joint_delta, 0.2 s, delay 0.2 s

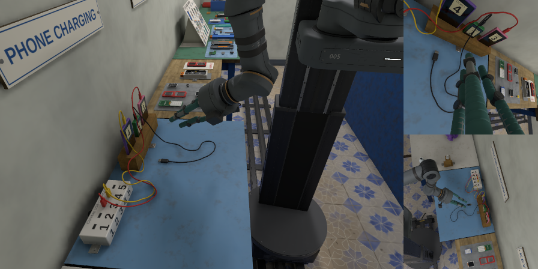R joints -11 85 69 127 48 -80 -57, 229 -438 156, -18 -78 -60, -17 -58 80, 30. Torso joints 920. Base. Camera 837 -206 588, -77 -20 -61, -23 97 -3

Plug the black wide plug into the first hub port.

R520507649491472235219500 T499 B500500500
